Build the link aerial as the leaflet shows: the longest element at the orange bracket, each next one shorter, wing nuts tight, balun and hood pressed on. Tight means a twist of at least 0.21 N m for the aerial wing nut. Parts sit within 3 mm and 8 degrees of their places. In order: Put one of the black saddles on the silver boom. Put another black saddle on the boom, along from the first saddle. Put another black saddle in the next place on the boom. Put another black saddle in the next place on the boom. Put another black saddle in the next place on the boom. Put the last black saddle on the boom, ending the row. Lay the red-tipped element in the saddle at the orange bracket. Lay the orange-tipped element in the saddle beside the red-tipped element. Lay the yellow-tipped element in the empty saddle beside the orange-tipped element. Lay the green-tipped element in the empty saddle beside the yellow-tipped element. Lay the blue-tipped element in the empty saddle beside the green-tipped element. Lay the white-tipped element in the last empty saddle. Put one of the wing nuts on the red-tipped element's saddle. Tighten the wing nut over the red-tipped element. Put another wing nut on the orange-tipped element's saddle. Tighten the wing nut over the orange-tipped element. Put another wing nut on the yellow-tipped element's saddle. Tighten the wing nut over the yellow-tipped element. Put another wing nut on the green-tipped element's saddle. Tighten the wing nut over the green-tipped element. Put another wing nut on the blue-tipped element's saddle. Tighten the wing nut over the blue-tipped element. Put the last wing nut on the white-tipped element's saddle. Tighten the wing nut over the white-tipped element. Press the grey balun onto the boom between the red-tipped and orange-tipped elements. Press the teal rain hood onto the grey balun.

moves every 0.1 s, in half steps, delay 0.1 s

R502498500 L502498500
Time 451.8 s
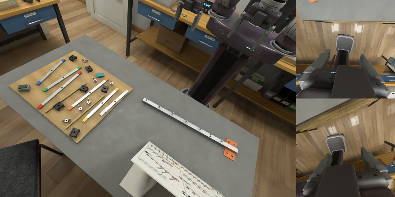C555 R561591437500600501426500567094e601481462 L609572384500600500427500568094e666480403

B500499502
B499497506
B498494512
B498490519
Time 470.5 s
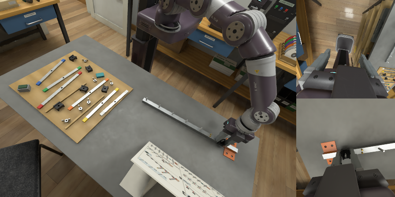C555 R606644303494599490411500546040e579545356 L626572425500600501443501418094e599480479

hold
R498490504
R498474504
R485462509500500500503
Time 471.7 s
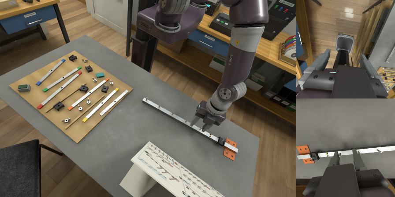C555 R574636317497600491408501539043e563521359 L626572425500600501443501418094e599480479

R398500546504492500500
R398498544502492500500
R400498544502492500500
R398500544504494502500
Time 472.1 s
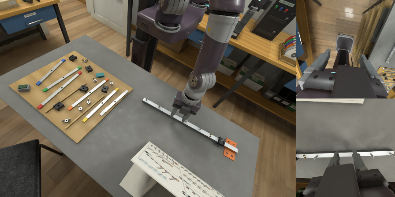C555 R552636326498600492406501534043e550515360 L626572425500600501443501418094e599480479

R398500544504494502500
R398498544504492500500
R398498544504492500500
R398500544502492502500
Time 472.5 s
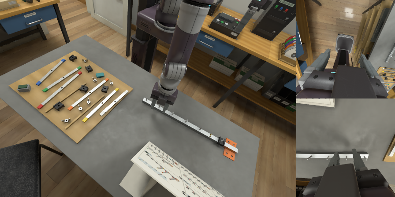C555 R533636334499600494404501529043e535512361 L626572425500600501443501418094e599480479

R398500544502492502500
R398498544504492500500
R398498544504492500500
R398498544504492502500
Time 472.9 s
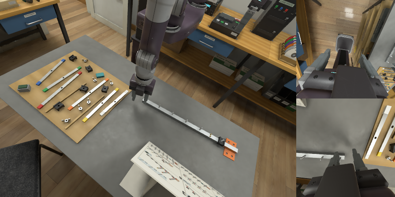C555 R512636343500600496403501523043e518511365 L626572425500600501443501418094e599480479

R398500546504494502500
R396500546504494502500
R398500544502492502500
R404502542502492502500
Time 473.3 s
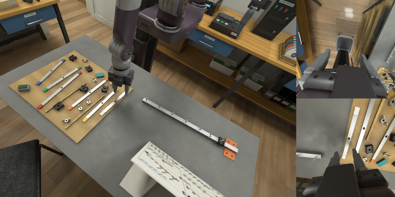C555 R487636354501600498401501517043e503512372 L626572425500600501443501418094e599480479

R412504539504494502500
R429510530
R452516520
R473518514
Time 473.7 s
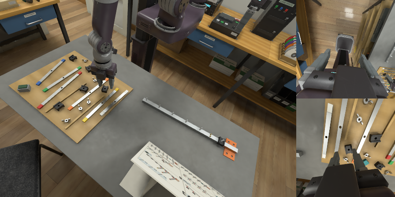C555 R470638361501600500401501513043e491515379 L626572425500600500443501418094e599480479

R488512505
R498504502
hold
hold
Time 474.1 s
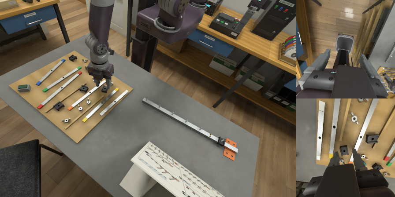C555 R468640362500600500401500513043e488518379 L626572425500600501443501418094e599480479

hold
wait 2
R502500500
hold
R502498500
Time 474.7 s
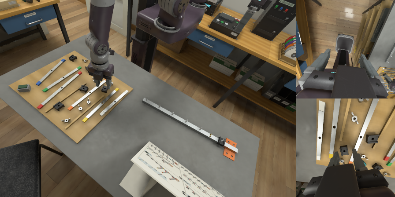C555 R468640362500600500401500513043e488518379 L626572425500600501443501418094e599480479

R502498500
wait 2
R504498500
R508498499
R506504499
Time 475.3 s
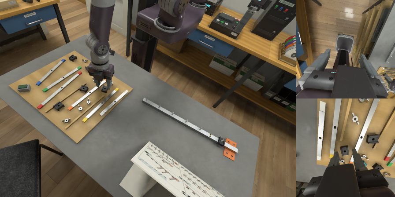C555 R469640362500600500401500513043e488518379 L626572425500600501443501418094e599480479

R502510500
R502516502
R502520502
R500514502
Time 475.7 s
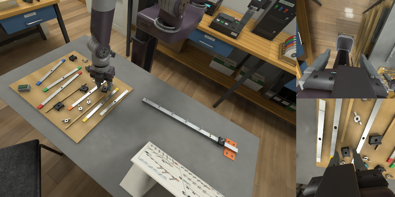C555 R469643361500600500401500513043e488520378 L626572425500600501443501418094e599480479

R500506502
hold
R502498500
R502498500500502500460
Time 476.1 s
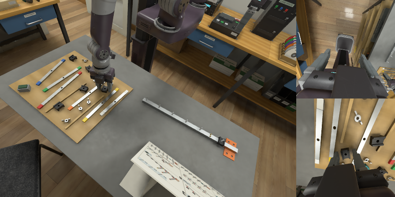C555 R469645361500600500401500513043e487522377 L626572425500600501443501418094e599480479

R502498500500502500460
R500498502500500500475
R500498502
hold
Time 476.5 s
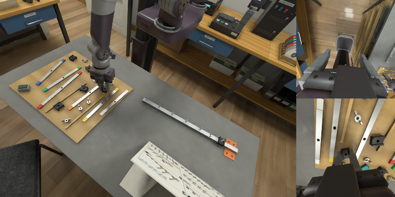C555 R469645361500600500401500514025e487522377 L626572425500600501443501418094e599480479

R502482502
R504464500
R523452494
R547448484500502500500
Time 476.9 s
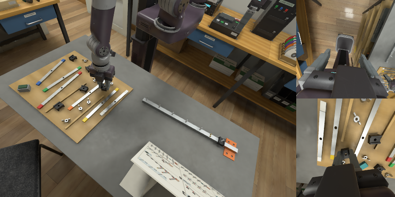C555 R469642361500600500401500514025e489518378 L626572425500600501443501418094e599480479

R572464474500506500500
R591482465500508498500
R600494460500508498500
R601500462500508498500
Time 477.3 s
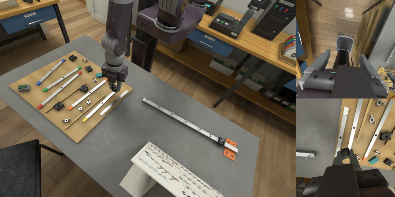C555 R486634355499600500402499518025e500511375 L626572425500600501443501418094e599480479

R603500462498508498500
R603498464498510496500
R601498464498510496500
R601500462500508498500
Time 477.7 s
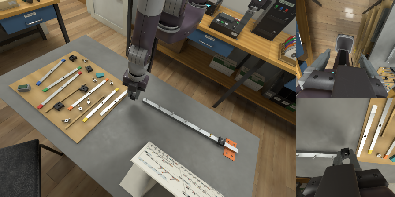C555 R507634346499600500403499525025e514510368 L626572425500600501443501418094e599480479

R601500462500508498500
R601498462498510498500
R603498462498510498500
R603498464500508496500
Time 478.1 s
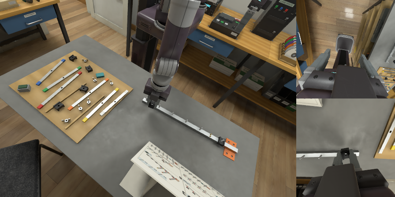C555 R529634337499600500405499532025e530511363 L626572425500600501443501418094e599480479

R601498464500508496500
R599498462498510498500
R599500464498510498500
R601498464500510496500
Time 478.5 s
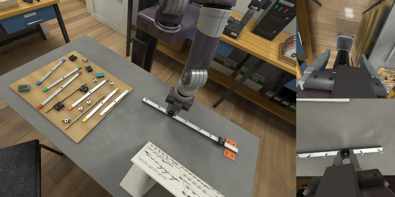C555 R550634328499600500408499538025e544513360 L626572425500600501443501418094e599480479

R601498464500508496500
R599498464500508498500
R591500467498508498500
R581500473498506498500
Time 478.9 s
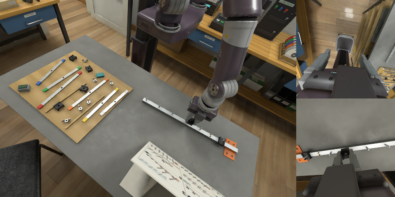C555 R571634320499600500410499544025e557518358 L626572425500600501443501418094e599480479

R562502479
R543506488500502498500
R523506494
R506504499
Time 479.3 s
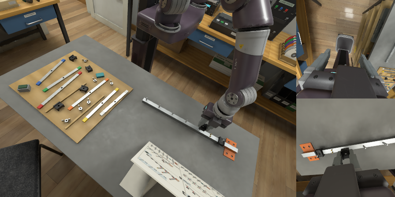C555 R583635315500600500411499546025e565524357 L627572425500600501443501418094e599480479

hold
hold
hold
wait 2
R498498504
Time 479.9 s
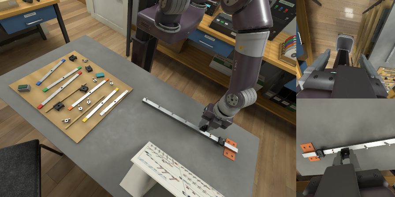C555 R583635315500600500411500546025e565525357 L626572425500600501443501418094e599480479

hold
hold
hold
R500498506
R501502508
